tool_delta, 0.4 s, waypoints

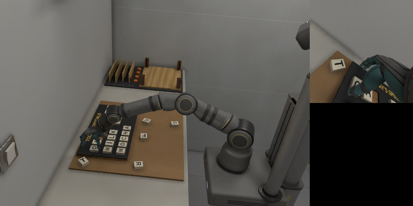R -242 867 1021, -1 100 -4, -97 0 25, 64, tips 13 1 105, 18 78 106, 3 78 105. Base. Camera 939, 3 52 86, 100 -6 0

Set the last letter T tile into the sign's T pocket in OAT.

R563514514493513560501t500500500i500501500m500501500 B500500500
